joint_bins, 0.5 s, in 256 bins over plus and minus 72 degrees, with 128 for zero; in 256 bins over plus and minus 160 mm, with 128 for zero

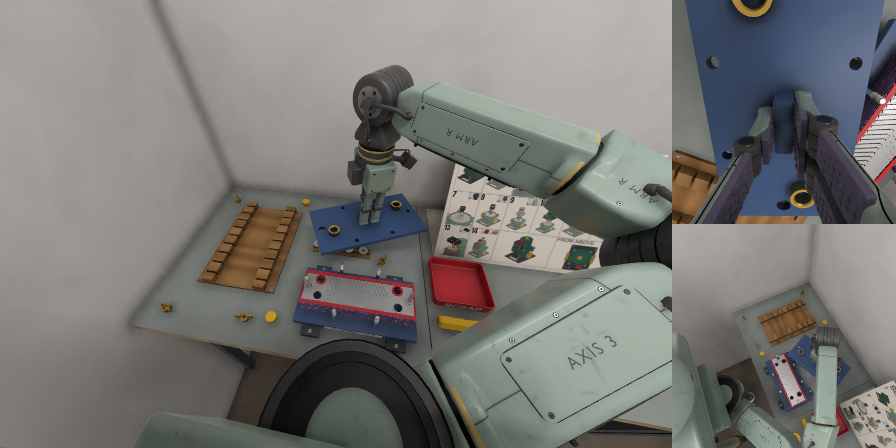R joints 65 112 -71 119 -62 95 124, 605 2 155, 0 -1 -100, -91 -42 0, 14. Torso joints 590. Base. Camera 235 13 519, 66 11 -74, 16 -99 0

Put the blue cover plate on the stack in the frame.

131 130 128 131 130 126 166 0 129 128 128 128
